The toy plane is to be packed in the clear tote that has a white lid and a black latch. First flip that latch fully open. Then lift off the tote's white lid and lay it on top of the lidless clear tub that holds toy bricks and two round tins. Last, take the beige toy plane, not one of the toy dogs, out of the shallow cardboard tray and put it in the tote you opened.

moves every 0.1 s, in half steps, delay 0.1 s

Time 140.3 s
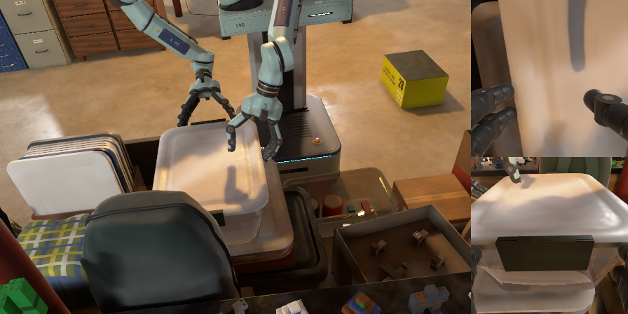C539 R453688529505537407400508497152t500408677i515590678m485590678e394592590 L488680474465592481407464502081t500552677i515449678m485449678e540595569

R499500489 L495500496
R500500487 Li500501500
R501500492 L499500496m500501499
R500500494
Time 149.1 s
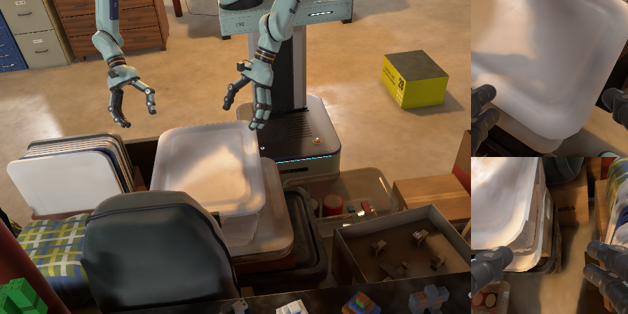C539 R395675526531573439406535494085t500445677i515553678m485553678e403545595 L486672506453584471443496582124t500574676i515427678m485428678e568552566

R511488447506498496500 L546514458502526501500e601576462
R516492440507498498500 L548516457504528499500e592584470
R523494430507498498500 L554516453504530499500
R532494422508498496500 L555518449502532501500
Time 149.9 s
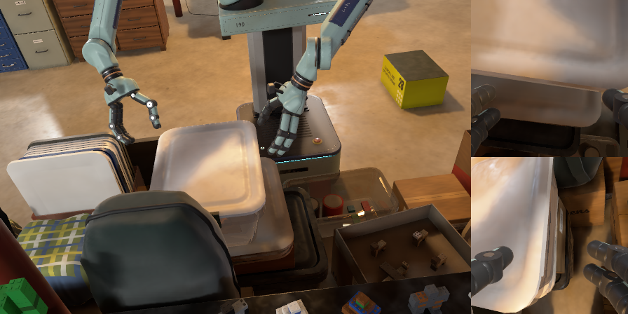C539 R407672495538577449409541494085t500445677i515553678m485553678e418552576 L505682487447584495481494598124t500574676i515427678m485428678e589588558

R537502422508498496500 L500540481500512500500
R537512428508498496500
R536526442505498497500
R535538457503500499500
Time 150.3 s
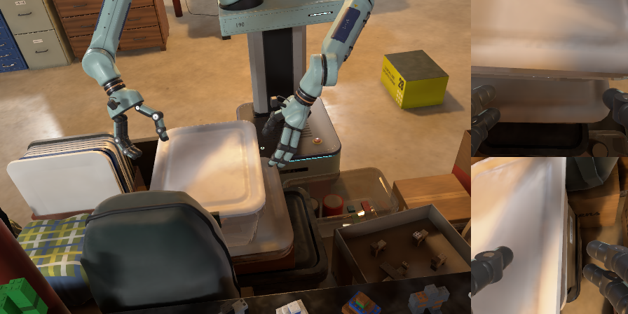C539 R415675480541579455410544495085t500445677i515553678m485553678e426563567 L505687485446584498486493599124t500574676i515427678m485428678e584596558

R525532475502500501500
R512514489500500500500
hold
hold
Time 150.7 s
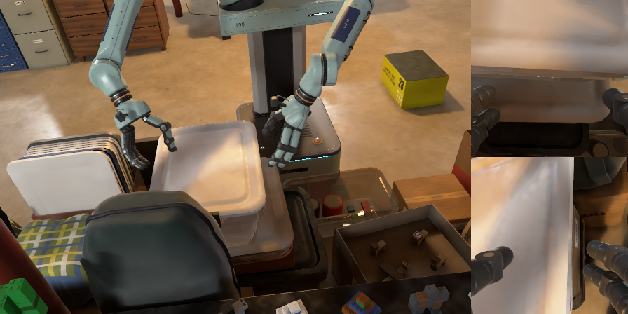C539 R418679477541579455410544495085t500445677i515553678m485553678e428568565 L505687485446584498486494599124t500574676i515427678m485428678e584596558

hold
R516500501 L487500500
R535500503 L473500499
R554500503 L462500500
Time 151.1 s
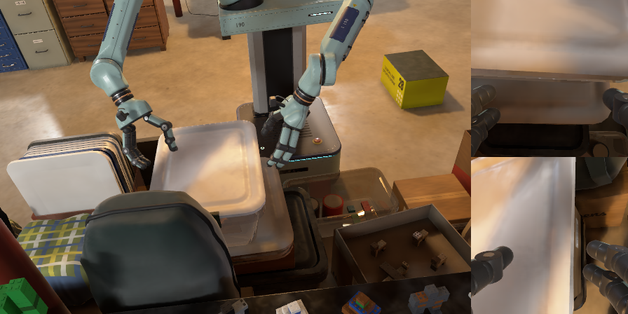C539 R421679477541579455410544495085t500445677i515553678m485553678e429566565 L502687485446584498486494599124t500574676i515427678m485428678e581596558

R558500503 L465502499
R546498503 L477500499500500500500t500499500
Ri500496500m500488501 L480498504t500497501
R523506508i500491500m500482501 L479500512
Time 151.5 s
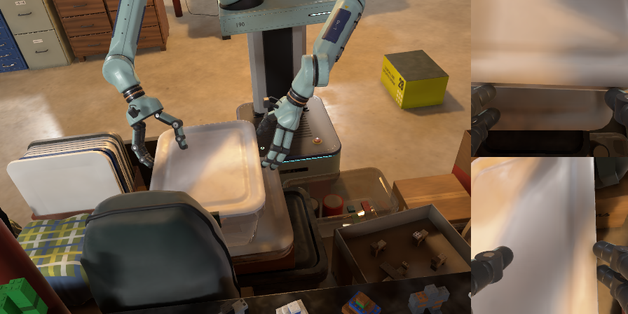C539 R427678478539580454409541495097t500445677i515562678m485568677e432561565 L500687484447585499487494599126t500576676i515428678m485428678e577598558

R522506516i500488500m500478501 L479498525t500496501
R520504528i500487500m500475501 L480498535
R520500536i500485501m500472501 L480494542t500497501
R521486539i500484501m500469501 L480478542t500497501
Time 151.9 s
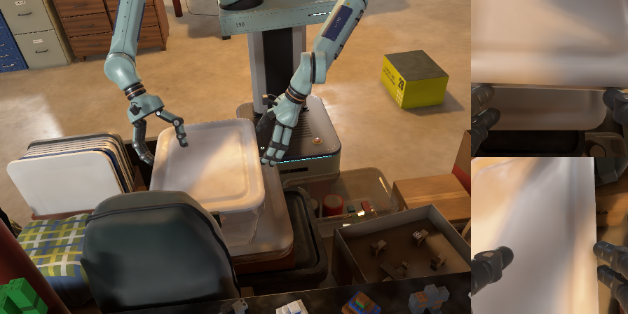C539 R426678483538580454409541495095t500446677i515559677m485567677e430557567 L500687490448585499487493599126t500575676i515426678m485428678e583592558

R522466541i500485500m500467500 L479460544i500502501
R524446548i500485500m500466499 L478440552e535432503
R525440553i500485500m500464499 L479434556i500503501e532426506
R527458534m500462498 L479452537t500496501e519452506
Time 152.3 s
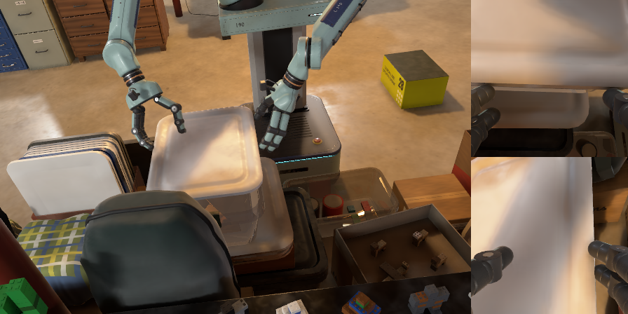C539 R425669493537580454408540495091t500445677i515554678m485564678e428545574 L499678500448585499487494599126t500575676i515426678m485428678e591579558

Rm500461497 L480478516i500503500
Rm500460496
Rm500460495 L478496501
Rm500459494 Li500504501
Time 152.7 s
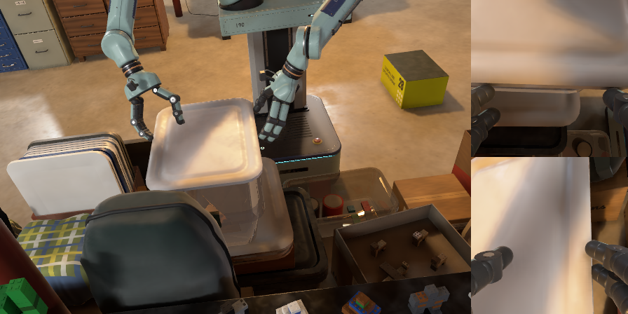C539 R425667494537581454408540495088t500445677i515551678m485561678e428543575 L500676502448585499487493599126t500575677i515426678m485428678e592576559

Ri500491500m500458494 Lt500495501
Ri500492500m500458493
Ri500493500m500457493
Ri500494500m500456492 Li500505501
Ri500496500m500456492 Lt500495501
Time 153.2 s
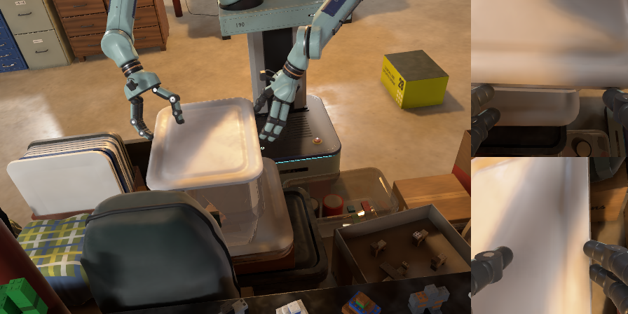C539 R425666494537581454408540495086t500445677i515549678m485558678e428542575 L500676502448585499487493599125t500575677i515426678m485428678e592577559

R541502503m500455492 L484494505i500506501
R572502518i500498501 L514494522
R605502533i500499501m500454491e522472503 L547494537
R623500541i500500501 L565494545t500494501i500507502
R625500542m500453491 L567494546
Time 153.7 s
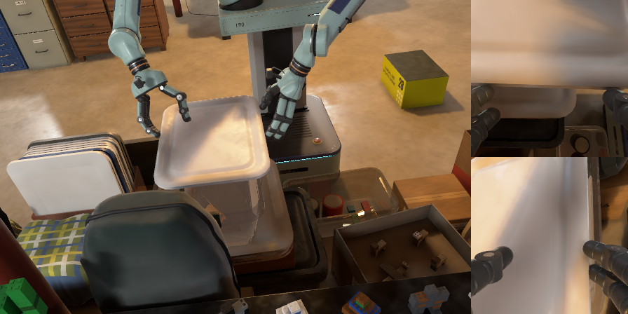C539 R434667499537581454408540495085t500445677i515549678m485558678e431537577 L510675507448585499487493599126t500575676i515426678m485428678e604571561

R621502541i500501501 L563496544499498504500
R621502542504498489500i500502501m500452490 L563494546
R623502543i500504501 L565494545499498504500i500508501
R623500543m500451490 L565496545e571482532
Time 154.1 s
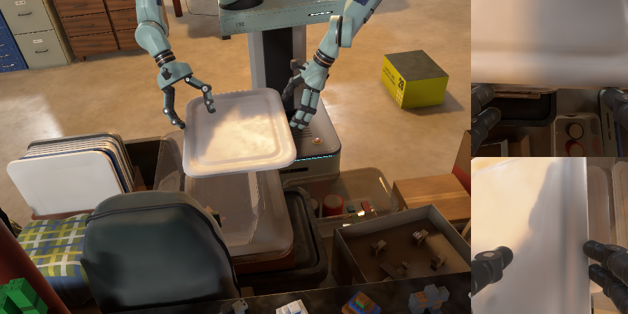C539 R453667508537581454408540495085t500445677i515548678m485557678e433531580 L528675516448585498486493599125t500574676i515426678m485428678e621565567

R623500543501498490500i500505501 L563496544i500509501e571488534
R622500545i500506501 L563496544
R622500545i500507501 L563494544
R622502545i500508501m500451490 L563496544i500510502
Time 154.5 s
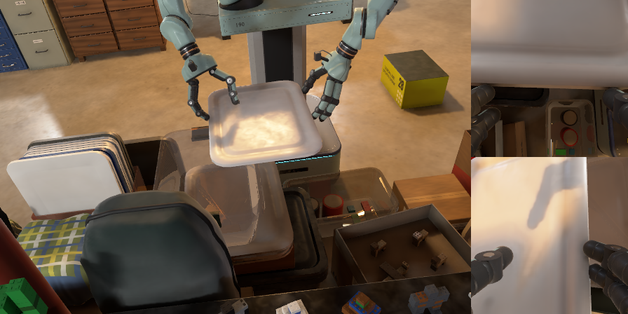C539 R471666516538581454408540494086t500445677i515549678m485558678e440527580 L547675525448585498485493599125t500574676i515426678m485428678e636561576

R622502545503498491500i500508501 L563496544499498504500t500494501
R622500545i500504500 L563496544
R622500545501498490500i500499499 L563496544
R620500544i500497499 L561496544i500511502e558498553
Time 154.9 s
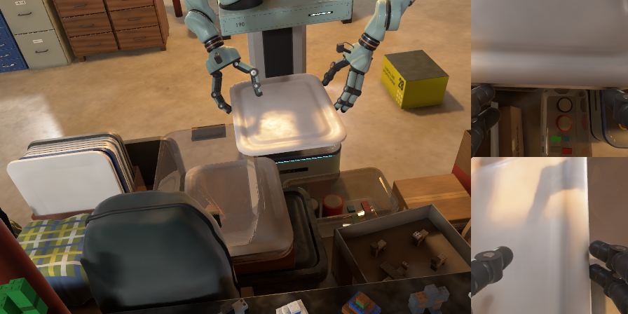C539 R490667525538581455408540494090t500445677i515557679m485558678e457524577 L565675535448585498485493599125t500575676i515426678m485428678e650558587

R620500546 L561498544t500493502e556500554
R620500546i500498500 L561498544e553504556
R620500544 L561498544i500512502
R618502544501498490500 L559502545
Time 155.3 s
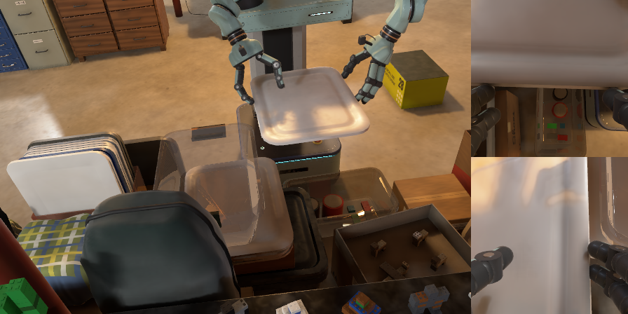C539 R509667534538581456409540494088t500445677i515554678m485558678e476523577 L584675544448586497484494599125t500574677i515426678m485428678e662557600

R614506542e581512498 L556506542499498504500t500493501
R611510541e585518499 L552510541
R607516540i500498500e606522506 L549514537i500513502
R606520537e623526516 L547518537
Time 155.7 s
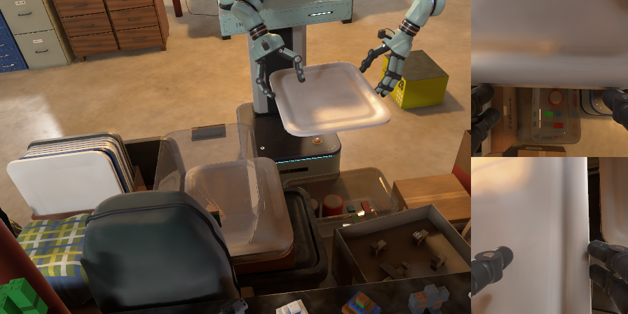C539 R526669542539581456409540493088t500445677i515554678m485558678e496524578 L601677552449586497484494599125t500574677i515426678m485428678e670557613

R604524537e629532524 L545526536
R600526535e625538531 L541530535501498504500t500492501
R597530532i500498500e615542534 L538532532
R597534532499498489500e613548542 L536534531i500514502
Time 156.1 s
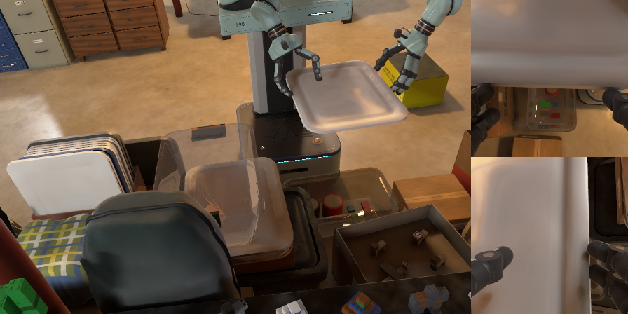C539 R541674550539581457408540493088t500445677i515554678m485558678e522530586 L616682560449586497484494598125t500575677i515426678m485428678e676561622

R595534532e613550553 L536538531
R589530530e601548557 L530534529
R568518518i500497500e561532537 L507520517
L484508505i500515502
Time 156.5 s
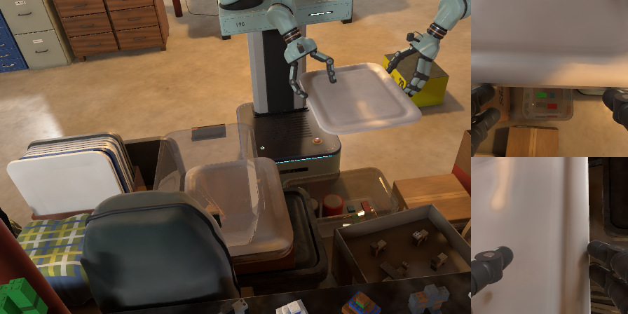C539 R553682556539582457408539492088t500445677i515553678m485557678e541538597 L629689566448586497483494598125t500575677i515426678m485428678e680566629

L471500499t500491501
hold
hold
Li500515502
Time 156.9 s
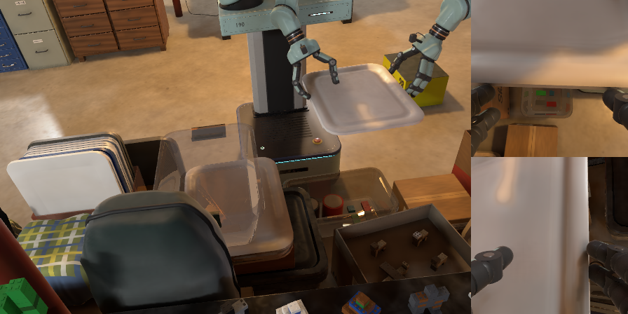C539 R554682556539581457408539492087t500445677i515553678m485557677e541538597 L629690566449586497483494598125t500575676i515426678m485428678e679566629

hold
R532500500i500498500 L470504501i500516502
R532506500e499514496 L470510501t500490501e503518499
R532514500e499522496 L471516499e503526499
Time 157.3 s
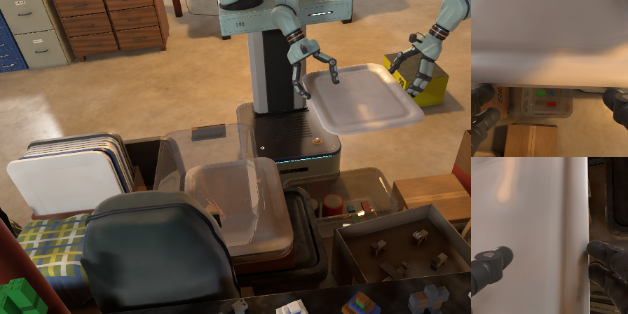C539 R554683556539581457408539492087t500445677i515553678m485557677e541539597 L629690566449586497483494598125t500574676i515427678m485428678e680567629

R532520498e497528495 L471522499e501532498
R532524498e497534495 L471528499t500492502e501536496
R532532498e497540495 L470536501e501544496
R532538500e499546496 L470542501t500494502e501550496
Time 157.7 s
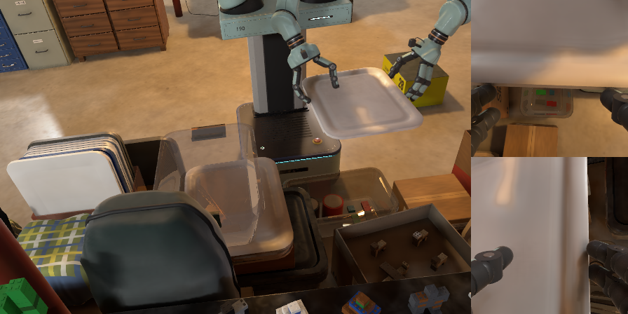C539 R554688556539581457408539492087t500445677i515553678m485557677e541546597 L629696566449586496483494598121t500571677i515429678m485428678e680574629

R532544500e502554494 L470548501t500495501e500554494
R532548500e503558491 L471552499t500497501i500513502e501558492
R532546498i500499500e503556491 L471548499i500512502e500556494
R532542498e501552492 L470546501t500498501i500511502e500552494
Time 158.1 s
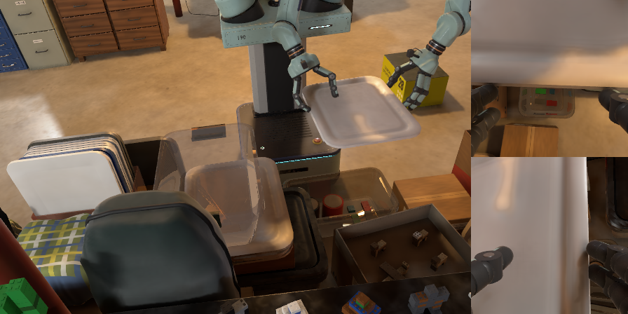C539 R554699556539582457408539492087t500445677i515553678m485557677e542556596 L629706566449586496482494598119t500570677i515431678m485428678e680584629

R530538497e500548494 L470542501t500499500i500510502e499550496
R530538497e500548494 L468542500i500509502e499550496
R530536497e497544495 L470538501t500500499i500508501e499548496
R532540500e500548494 L470542503i500507501e499552496
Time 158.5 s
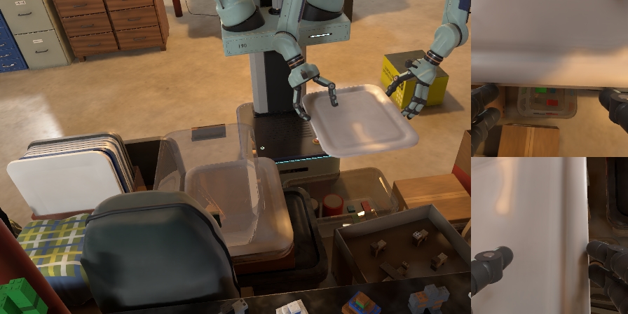C539 R554708556539582457408539492087t500445677i515553678m485557677e542565596 L629716566449586496482494598119t500571677i515431679m485428678e680593629

R532538500e500548494 L470542503t500501500e499550496
R532536498e499546496 L470540501i500506501e500548494
R530538497e497546495 L468540500t500502501i500505501e500550494
R530542497e498550493 L468544500i500504501e500554494
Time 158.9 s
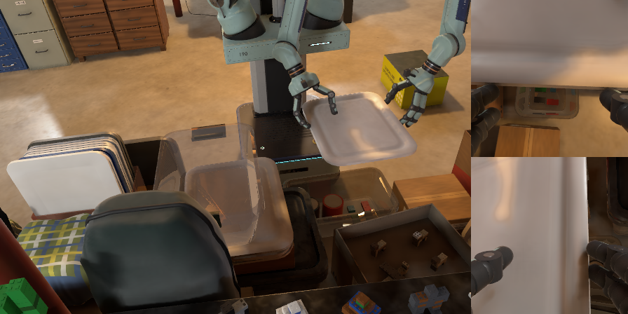C539 R554717556539582457408539492087t500445677i515553678m485557677e542574596 L629724566449586496482494598120t500571677i515431679m485428678e680601629

R532540498e498550493 L470544501t500503500i500503501e500552494
R532536498e499546496 L470540501e500550494
R532536500e499546496 L470540501t500504499i500502500e499548496
R532540500e500550494 L470544503i500501500e500552494
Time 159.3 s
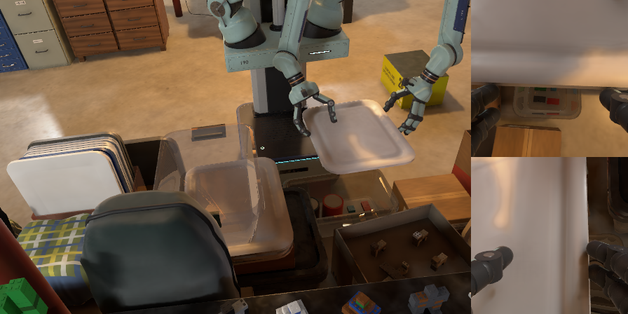C539 R554726556539582457408539492087t500445677i515553678m485557677e542583596 L629733566449586496482494598120t500572677i515432679m485428678e680611629

R532536498e497546495 L470540501t500504499i500499500e499550496
R530538497e498548493 L468542500t500504499e499552496
R530538497e500548494 L468542500t500505499i500498500e500552494
R532540498e500548494 L470542501i500497500e500550494
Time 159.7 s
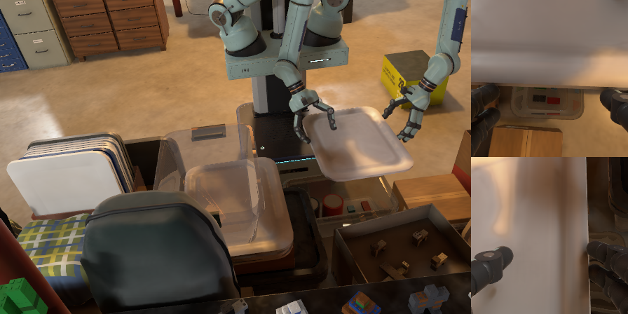C539 R554735556539582457408539492087t500445677i515553678m485557677e542592596 L629742566449586496482494598120t500572677i515431678m485428678e680620629

R532536498e497546495 L470540501t500506500e499548496
R532540500i500500501e500550494 L470542503i500496500e499552496
R532538498e500548494 L470542501t500507499i500495500e500550494
R532538498e500546494 L470540501e500548494
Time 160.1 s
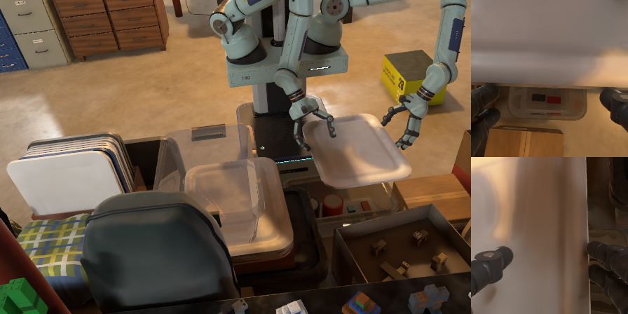C539 R554744556539582457408539492087t500445677i515553678m485557677e542601596 L629751566449586496482494598120t500572677i515431678m485428678e680628629

R530536497i500499500e497544495 L468538500t500507499i500495500e499548496
R530538499e497548495 L468542500t500506499i500496500e499550496
R532540500i500499499e497548495 L470544501e499552496
R532542500e500552494 L470546501e499554496
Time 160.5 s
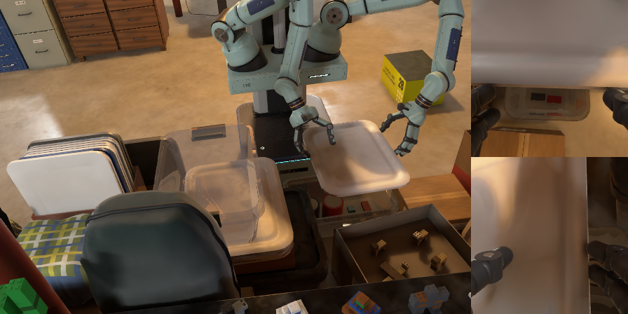C539 R554752556539581457408539492087t500445677i515553679m485557677e542610596 L629760566449586496482494598127t500576676i515426678m485428678e680638629

R532542498e500550494 L470544501t500503500e501552496
R530538497e500548494 L471542499t500501500e499550496
R532536500e499546496 L471540499i500502500e499548496
R532538500e499546496 L470540501t500498501i500501501e499548496
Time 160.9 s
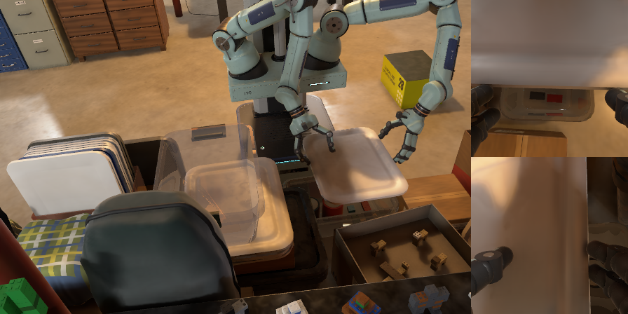C539 R554762556539581457408539492087t500445677i515553678m485557677e542619596 L629769566449586496483494598129t500578676i515424678m485428678e680647629

R532540500e500550494 L470544501t500494501i500504501m500503500e499550496
R530538497e500548494 L471542499t500490502i500507502m500505501e499550496
R530536499e499546496 L471540499t500489502i500509502m500506501e499548496
R532540500e499548496 L471542499e499548496
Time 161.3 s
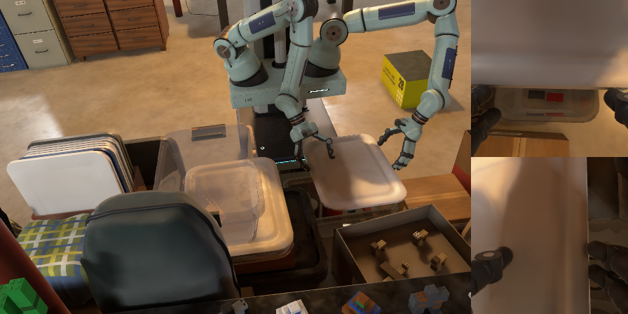C539 R554770556539581457408539492087t500445677i515553678m485557677e542628596 L629778566449586497483494598127t500576676i515422677m485431679e680656629

R532540500e497548495 L471542499e499548496
R532534500e495542496 L471536499t500491501i500510502e501546498
R531526502e492534497 L471528499t500492501e500540500
R532520500e494528498 L471524499t500493501i500509502m500499500e500532500
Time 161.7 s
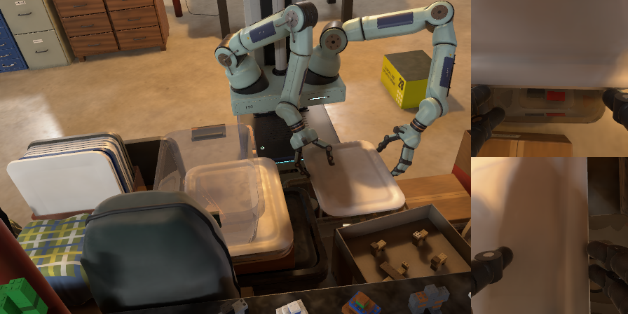C539 R554779556539581457408539492087t500445677i515553678m485557677e541636597 L629787566449586497484494598125t500574677i515421677m485434679e680664629

R532514500e499522496 L471518499t500494501m500498500
R532506500i500500501e500516494 L471510499t500495501i500508502m500497500
Lt500496500i500507501m500497499
hold
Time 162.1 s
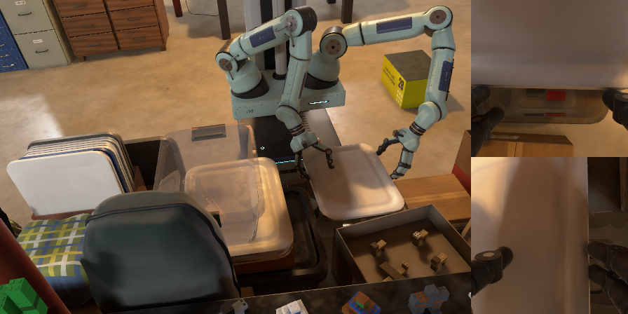C539 R554782556539581457408539492087t500445677i515553678m485557677e541638597 L629790566449586497484494598126t500574676i515421677m485432679e680666629

Lt500496501
hold
Ri500499500 Lt500497501m500499500
Ri500499499
R532502500e499512496 L471506499i500506502m500499500e501512498
R532516500e499526496 L471520499e501526498
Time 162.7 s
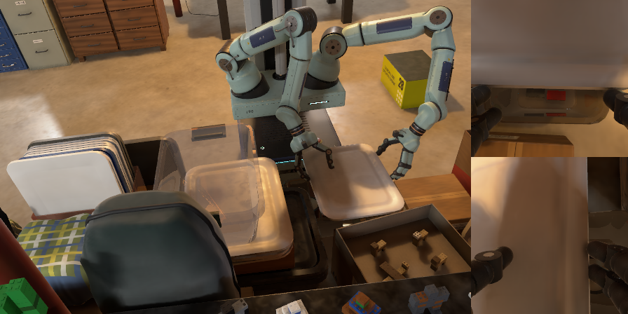C539 R554782556539581457408539492087t500445677i515553678m485557677e541639597 L629790566449586497484494598127t500575676i515422677m485430678e680667629

R532534500e500542494 L471536499t500496501e501542496
R532546500e503556491 L471548499t500495501i500507501m500501500e502554494
R532548500e505558491 L471552499e502556494
R532544500e503552492 L470548501t500494501i500508502e501552492
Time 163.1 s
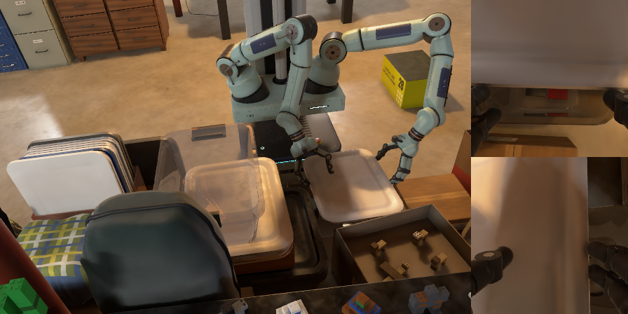C539 R554792556539581457408540492087t500445677i515553678m485557677e542648596 L629799567449586496484495599127t500576676i515423677m485430678e680676629

R530538499e500546494 L472540497e498546493
R529536501e497542495 L473538499t500495501i500506502e498544493
R529532501e495540496 L473536497t500496501i500504501m500499500e496542492
R528522503e492528499 L473524497e497532497
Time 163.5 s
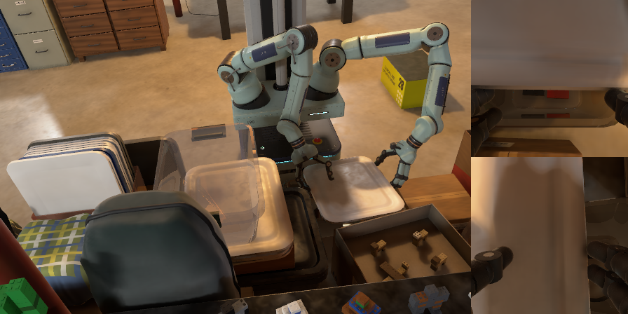C539 R554800556539581456409540492086t500445677i515553678m485555677e542657596 L629808567448585498486494599127t500578675i515427678m485430678e680685629

Lt500494501e498514499
Rm500455491 Lm500499500
Lt500493502
Lm500499500
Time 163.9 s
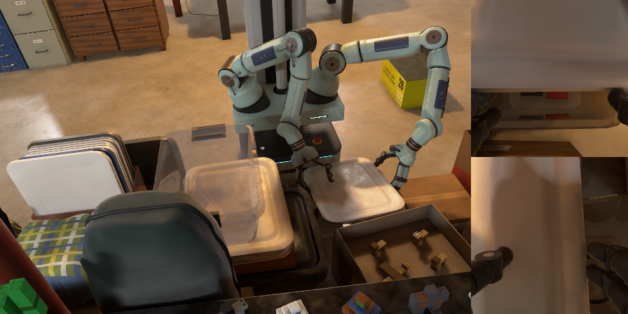C539 R554801556539581456409540492086t500445677i515553678m485554677e541658597 L628809567448585498487494599129t500580675i515428678m485429678e680686629

Li500499500
R527498503 L476502496m500499500
R515504501507502492500e497504491 L465510492504492506500
R501510496512504496500e492504487 L449522487510492508500i500499500
R493516496516504497500m500456492e481502475 L442530485515492507500t500490502i500501500m500501500
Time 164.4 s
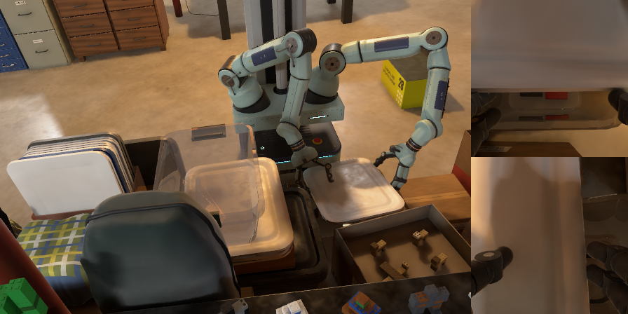C539 R553802555539582458408540493086t500445677i515553678m485554677e541658596 L627810567446584501488492599132t500582675i515427678m485429678e679689626

R489516494516504497500e468500464 L440530484516492508500t500487503i500502501m500502500
R490516492516506497500e458498456 L441530482516492508500
R492516493515506499500 L441530482515492507500
R499518496514504496500 L448528487511492506500
